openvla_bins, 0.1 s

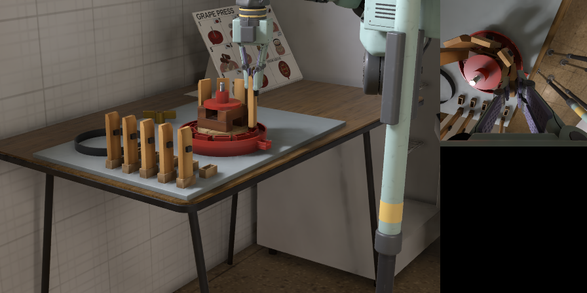R 77 -155 1735, 1 95 30, 94 9 -32, 11. Camera 554, -1 -95 -30

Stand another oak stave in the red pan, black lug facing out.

128 132 129 128 128 128 0
